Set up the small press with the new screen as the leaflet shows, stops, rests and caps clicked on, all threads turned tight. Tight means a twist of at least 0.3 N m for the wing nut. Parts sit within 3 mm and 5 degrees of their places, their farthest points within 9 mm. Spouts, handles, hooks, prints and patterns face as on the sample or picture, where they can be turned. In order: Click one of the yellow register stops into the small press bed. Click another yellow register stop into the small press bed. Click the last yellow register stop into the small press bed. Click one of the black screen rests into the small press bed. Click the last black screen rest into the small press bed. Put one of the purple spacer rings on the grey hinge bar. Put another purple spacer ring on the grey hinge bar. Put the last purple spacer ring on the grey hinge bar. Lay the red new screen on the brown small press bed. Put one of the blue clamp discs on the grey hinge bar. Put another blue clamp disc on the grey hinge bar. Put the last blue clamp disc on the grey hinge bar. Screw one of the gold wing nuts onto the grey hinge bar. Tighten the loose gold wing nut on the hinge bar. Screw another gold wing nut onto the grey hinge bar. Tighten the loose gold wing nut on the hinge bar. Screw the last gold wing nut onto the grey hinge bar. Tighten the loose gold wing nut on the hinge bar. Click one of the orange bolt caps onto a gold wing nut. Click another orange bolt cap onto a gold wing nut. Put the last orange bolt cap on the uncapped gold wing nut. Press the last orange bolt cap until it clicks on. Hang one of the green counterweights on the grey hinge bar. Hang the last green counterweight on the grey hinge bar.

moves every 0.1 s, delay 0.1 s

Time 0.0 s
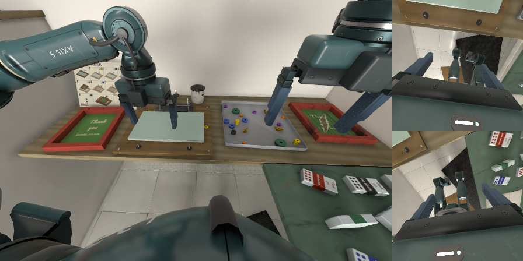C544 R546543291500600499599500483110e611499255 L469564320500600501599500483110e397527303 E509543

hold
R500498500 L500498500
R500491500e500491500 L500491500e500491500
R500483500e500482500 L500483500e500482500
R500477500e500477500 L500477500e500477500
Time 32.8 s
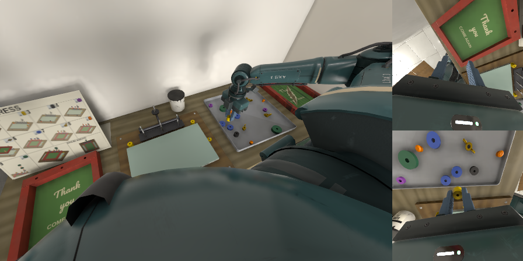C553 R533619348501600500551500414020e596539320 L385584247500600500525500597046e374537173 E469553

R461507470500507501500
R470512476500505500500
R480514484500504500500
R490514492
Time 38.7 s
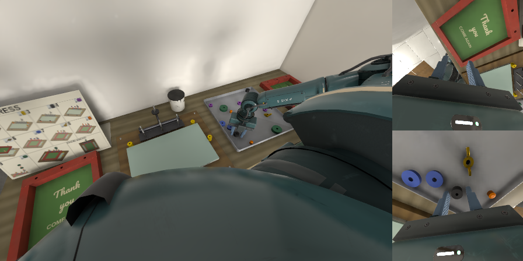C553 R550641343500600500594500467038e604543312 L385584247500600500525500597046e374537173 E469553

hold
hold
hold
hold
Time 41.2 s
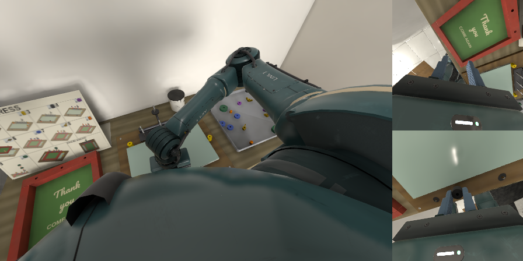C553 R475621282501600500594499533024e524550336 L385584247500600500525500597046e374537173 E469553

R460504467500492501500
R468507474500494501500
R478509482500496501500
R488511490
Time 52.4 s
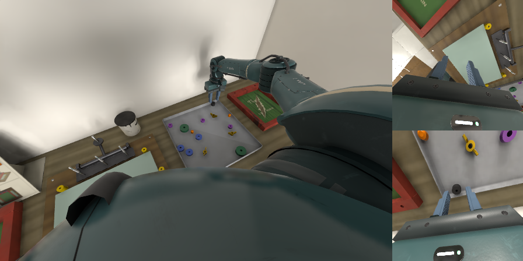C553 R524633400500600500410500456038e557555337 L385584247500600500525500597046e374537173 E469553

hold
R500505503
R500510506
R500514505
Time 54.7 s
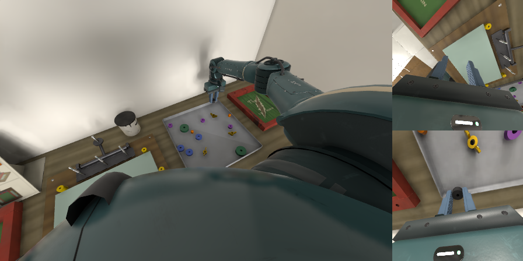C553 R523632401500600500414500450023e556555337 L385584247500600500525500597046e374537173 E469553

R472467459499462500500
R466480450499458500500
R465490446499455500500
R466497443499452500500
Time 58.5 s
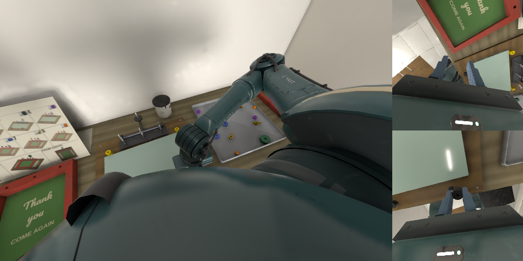C553 R496620287500600500593500538023e551553338 L385584247500600500525500597046e374537173 E469553

B495515509
B497509505
hold
hold
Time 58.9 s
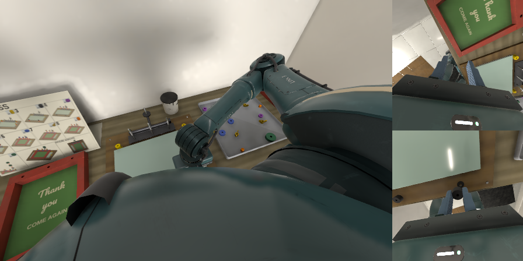C553 R496620287500600500593500538023e551553338 L385584247500600500525500597046e374537173 E469553

hold
hold
hold
R501505501
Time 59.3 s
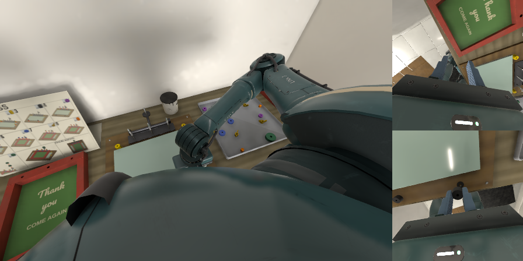C553 R496620287500600500593500538023e551553338 L385584247500600500525500597046e374537173 E469553

R502509501
R502509501
R502507501
hold
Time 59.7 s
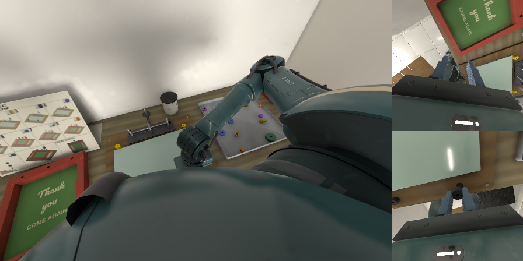C553 R496624288500600500593500538023e552555337 L385584247500600500525500597046e374537173 E469553

hold
R500500500
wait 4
R503509495
R505518492
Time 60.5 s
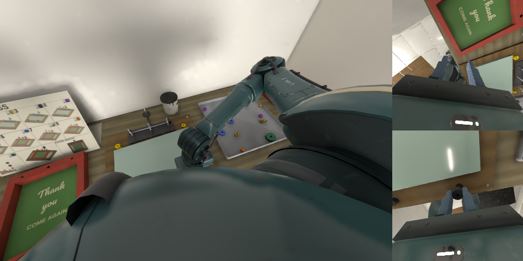C553 R497625287500600500593500538023e552556337 L385584247500600500525500597046e374537173 E469553

R505523493
R503524497
R501522499
R500519500
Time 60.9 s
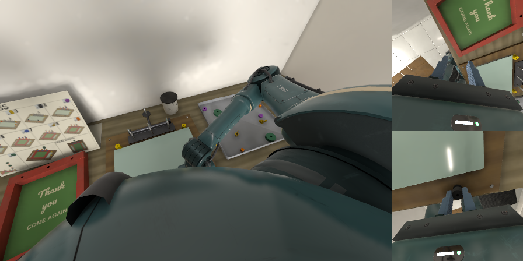C553 R498635285500600500593500538023e552562335 L385584247500600500525500597046e374537173 E469553

R500516500
R500515500
R501515500500500499500
hold
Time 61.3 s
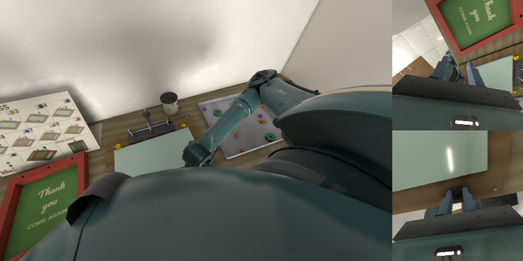C553 R498638286500600501593500538024e551563335 L385584247500600500525500597046e374537173 E469553

hold
hold
R500509500
R500505499
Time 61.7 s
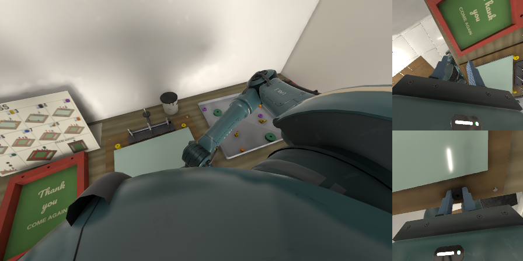C553 R498638286500600501593500538023e551563335 L385584247500600500525500597046e374537173 E469553

R500501499
R500499499
hold
R500498499
hold
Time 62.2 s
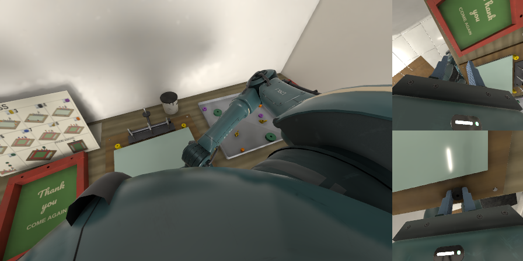C553 R498638285500600500593500538023e551563335 L385584247500600500525500597046e374537173 E469553

hold
R500498499500500500514
hold
hold
hold
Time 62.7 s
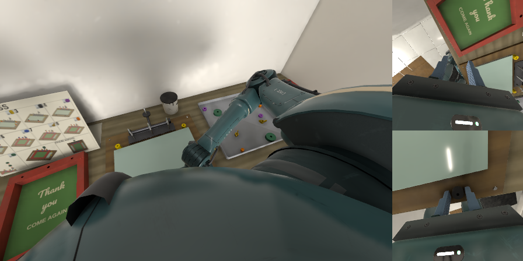C553 R498637285500600500593500538037e551563335 L385584247500600500525500597046e374537173 E469553

R500495501
R500486501
R500474507500504500500
R502464518499511500500
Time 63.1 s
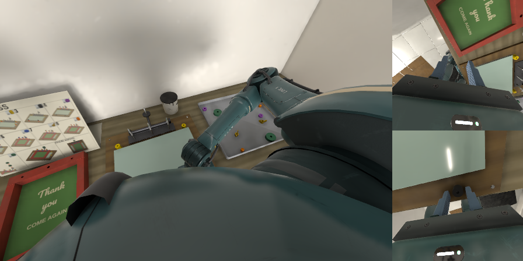C553 R498631286500600500593500536037e552560336 L385584247500600500525500597046e374537173 E469553

R504466534500517500500
R507479550500521500500
R508493559500523500500
R509501562500525500500e534487491
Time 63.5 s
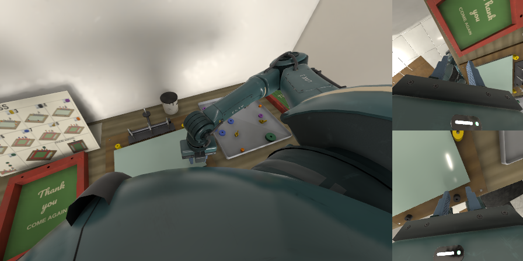C553 R501621305500600500600500507037e568550335 L385584247500600500525500597046e374537173 E469553

R509505562500526500500e525491492
R508505563500527501500e518494493
R508505562501527500500e511496496
R509505562501528500500
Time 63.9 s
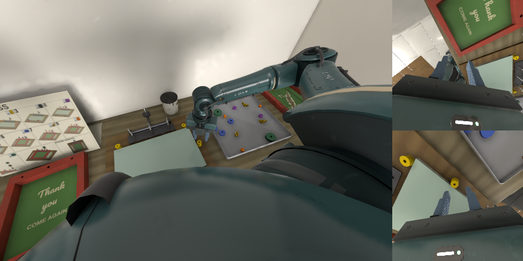C553 R504623329500600499596500472037e576547332 L385584247500600500525500597046e374537173 E469553

R508506562501528500500
R508505562500527500500
R508505562500526500500
R508505562501525500500
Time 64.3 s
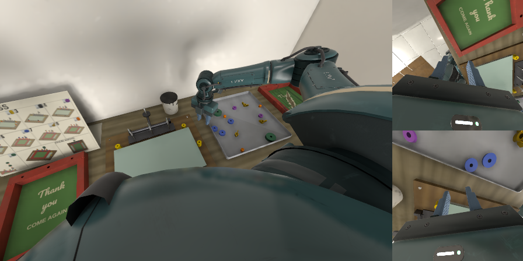C553 R508626359500600499574499432037e574548333 L385584247500600500525500597046e374537173 E469553

R508506560501524500500
R507507557501522500500
R506509551501518500500
R505511541501513500500
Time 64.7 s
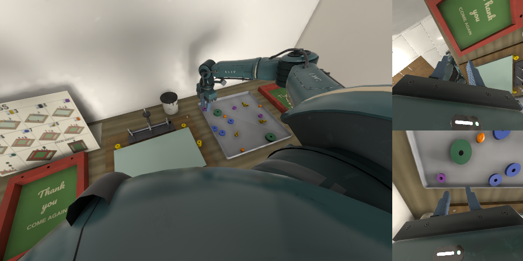C553 R511629384500600499548500412037e564551336 L385584247500600500525500597046e374537173 E469553

R504512528501509500500
R501512516
R500510507
R500505502
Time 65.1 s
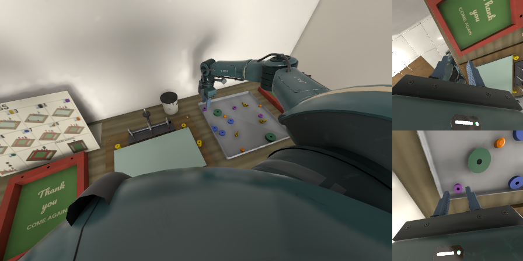C553 R512634392500600500540500409037e557554337 L385584247500600500525500597046e374537173 E469553

hold
hold
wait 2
R498502498
R496503496
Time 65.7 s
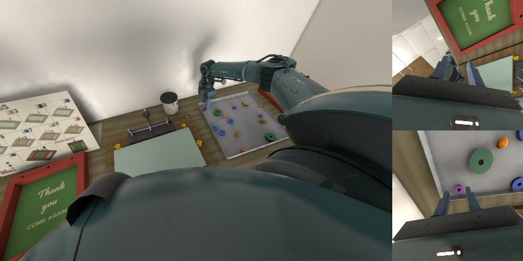C553 R512634392500600500541500409037e557554337 L385584247500600500525500597046e374537173 E469553

R496506496
R497508498
R499510499
R500511499
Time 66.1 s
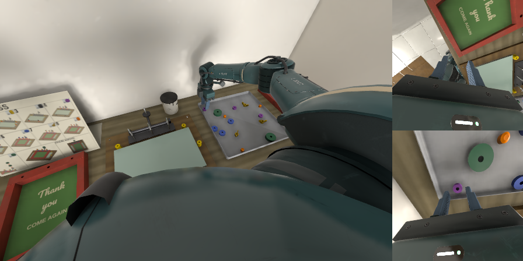C553 R511636391500600500541500409037e556555337 L385584247500600500525500597046e374537173 E469553

R500512500
R500512500
R499508500
R500503500
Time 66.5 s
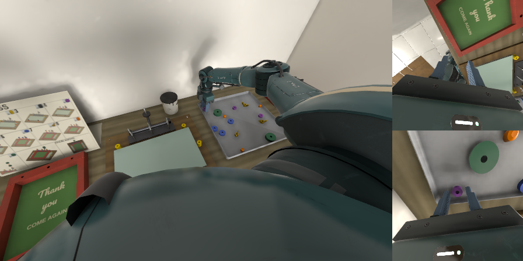C553 R511641391500600500541500409037e555558336 L385584247500600500525500597046e374537173 E469553

hold
hold
R500500500500500500462
hold
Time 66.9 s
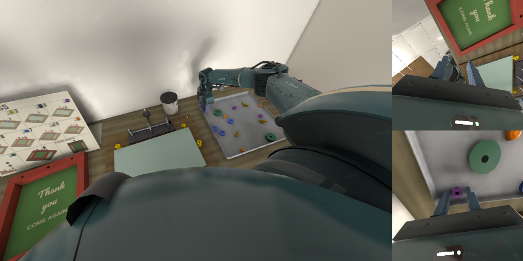C553 R511642391500600500541500409033e554558336 L385584247500600500525500597046e374537173 E469553

hold
hold
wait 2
R500495500
R500486500
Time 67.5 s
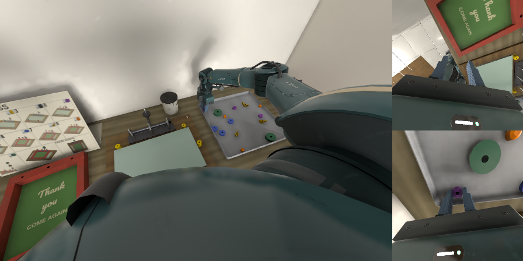C553 R511642391500600500541500409023e555558336 L385584247500600500525500597046e374537173 E469553

R499472499500498500500
R497459495499493500500
R490454486499488500500e515474502
R482457473500483500500
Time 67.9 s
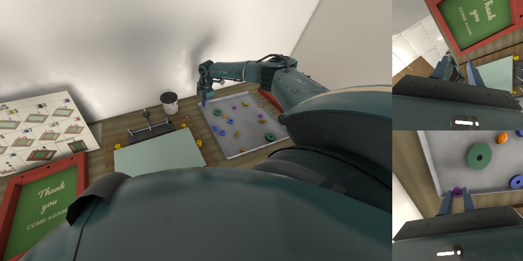C553 R510631390500600500545500411023e559553337 L385584247500600500525500597046e374537173 E469553

R475466462500480499500
R469475457499478499500
R465484455499477500500
R462489455499476500500
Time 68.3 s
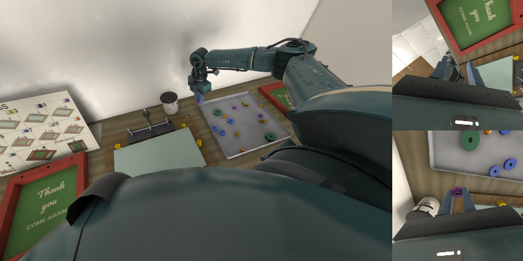C553 R498614373500600500572500430022e562544337 L385584247500600500525500597046e374537173 E469553

R459492456499475500500
R455492459500474500500
R453492462500474500500
R451492466500475500500
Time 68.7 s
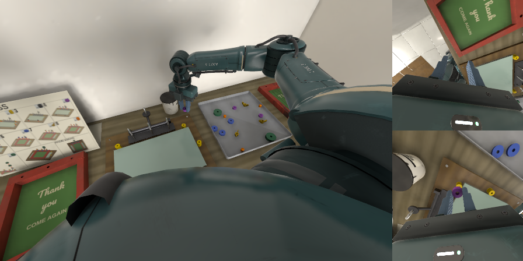C553 R480610355500600500592500462023e551543339 L385584247500600500525500597046e374537173 E469553

R448493471499475500500e453496500
R446493476499475500500
R444493479500476500500
R443493482500477500500
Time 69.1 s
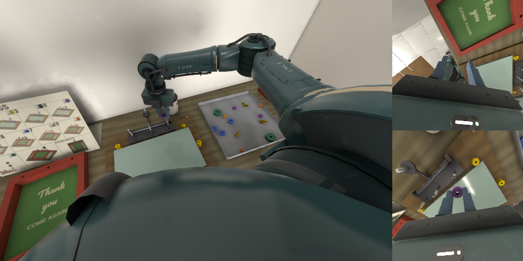C553 R458608343501600500600499498023e529542338 L385584247500600500525500597046e374537173 E469553

R443493486500479501500
R446494489500481501500
R453498492500484501500
R461502494501488500500
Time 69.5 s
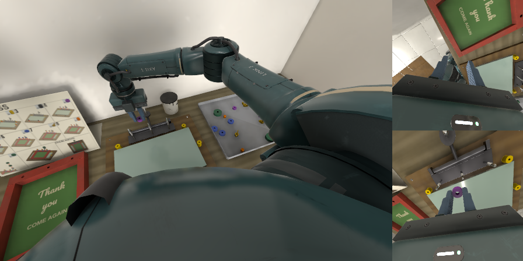C553 R434605337501600499596500529023e506543329 L385584247500600500525500597046e374537173 E469553

R472506497501492500500
R484509499
R493508501
R498504501
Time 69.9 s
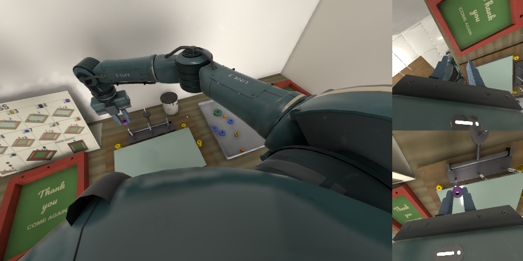C553 R423608336501600500592499538023e497544323 L385584247500600500525500597046e374537173 E469553

hold
hold
hold
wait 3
R500509497
